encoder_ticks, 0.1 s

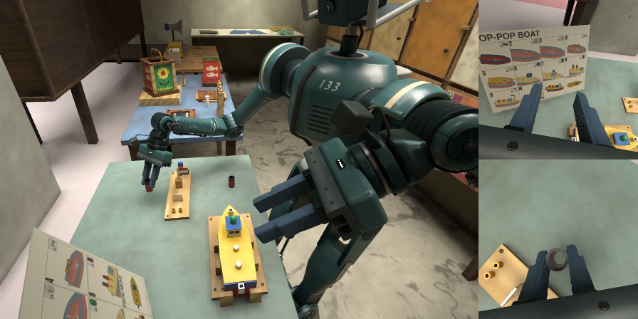R joints 23 30 -14 98 -136 84 -17, 531 -250 885, 40 27 -87, 58 -82 1, 23. L joints 89 97 -64 131 -85 54 13, 424 315 1206, 75 -35 -56, -42 -91 -1, 40. Torso joints 438. Base. Camera 556 514 1441, -36 -76 -54, -91 41 2
2307,2393,1886,3162,500,3000,1857,23,3064,3155,1315,3536,1082,2662,2197,40,438,0,0,2048

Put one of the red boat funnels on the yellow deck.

2368,2364,1840,3177,508,3050,1871,0,3064,3155,1315,3536,1082,2662,2196,40,438,0,0,2048
